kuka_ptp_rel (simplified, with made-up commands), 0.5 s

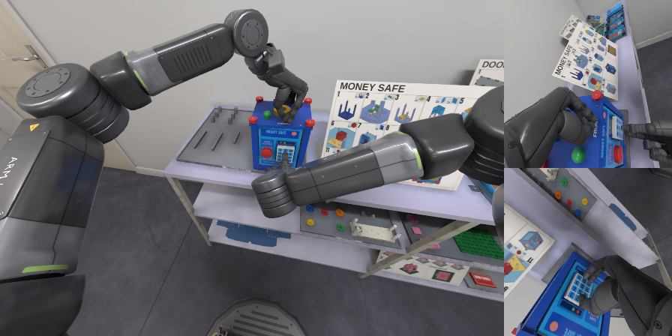R joints 116 8 -115 114 45 -83 -63, 533 6 103, 100 1 0, 0 -1 -100, 31, tips 15 25 123, 23 71 125, 6 71 125, -10 40 65, -21 39 59. L joints 116 24 -89 76 107 -62 -6, 586 9 216, 1 -3 -100, -52 85 -3, 0, tips 13 -35 121, 23 -45 124, 4 -47 124, -10 -42 58, -21 -41 52. Torso joints 185. Base. Head 12 38. Camera 155 18 467, 66 16 -73, 20 -98 -3

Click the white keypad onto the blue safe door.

R: PTP_REL {A1 -0.03, A2 -0.10, A3 0.02, A4 -0.11, A5 0.00, A6 -0.03, A7 -0.01}
R: GRIP(22.4)
R: SET_thumb({thumb_x -0.2, thumb_y 4.8, thumb_z 0.6})
R: SET_index({index_x 0.2, index_y -4.8, index_z 0.1})
R: SET_middle({middle_x 0.0, middle_y -4.3, middle_z 0.2})
R: SET_ring({ring_x 0.1, ring_y -0.2, ring_z 1.0})
R: SET_little({little_x -0.5, little_y -0.2, little_z 0.9})
L: PTP_REL {A1 0.08, A2 0.17, A3 0.03, A4 0.26, A5 -0.02, A6 -0.02, A7 0.11}
L: SET_thumb({thumb_x 3.7, thumb_y -24.0, thumb_z -10.7})
L: SET_index({index_x -3.7, index_y 12.0, index_z -5.6})
L: SET_middle({middle_x -0.5, middle_y 11.8, middle_z -6.5})
L: SET_ring({ring_x -0.9, ring_y 0.2, ring_z -1.6})
L: SET_little({little_x -0.1, little_y -0.4, little_z -0.6})
